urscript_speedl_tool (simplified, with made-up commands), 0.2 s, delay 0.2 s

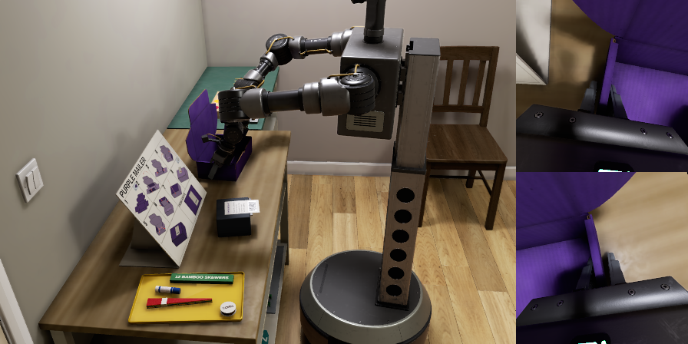R -168 991 1931, -41 89 18, 23 -9 97, 22. L -223 990 1692, -46 89 4, 26 9 96, 20. Base. Camera 1015, -2 50 86, 100 5 0

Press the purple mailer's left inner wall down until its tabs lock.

right: speedl(in_tool([0.021, 0.003, -0.056, 0.05, -0.01, 0.07]), a=5)
right: rq_move(195)
left: speedl(in_tool([0.048, 0.012, 0.029, 0.01, 0.32, -0.07]), a=5)
left: rq_move(195)
set_base([0.000, 0.000, 0.00])
